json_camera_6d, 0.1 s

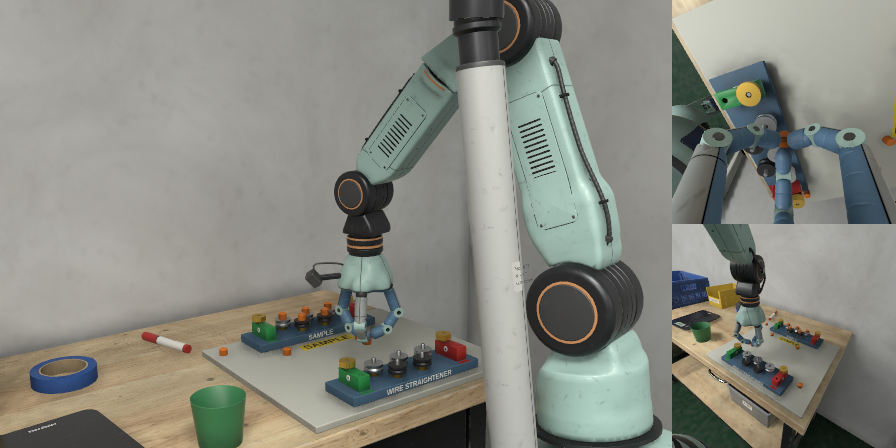R 52 193 1237, 3 98 19, 22 -19 96, 10, tips 0 -13 133, 11 7 132, -12 7 132. Base. Camera 509, -2 -98 -19
{"arm": {"position": [0.052, 0.193, 1.237], "rotation": [-0.975, -0.018, 0.220, 0.219, -0.192, 0.957], "gripper": 0.010, "thumb": [0.000, -0.013, 0.133], "index": [0.011, 0.007, 0.132], "middle": [-0.012, 0.007, 0.132]}, "base": [0.000, 0.000, 0.000]}

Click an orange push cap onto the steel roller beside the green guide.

{"arm": {"position": [0.061, 0.202, 1.217], "rotation": [-0.975, -0.014, 0.222, 0.220, -0.186, 0.957], "gripper": 0.000, "thumb": [0.000, -0.006, 0.128], "index": [0.002, 0.002, 0.125], "middle": [-0.002, 0.001, 0.125]}, "base": [0.000, 0.000, 0.000]}
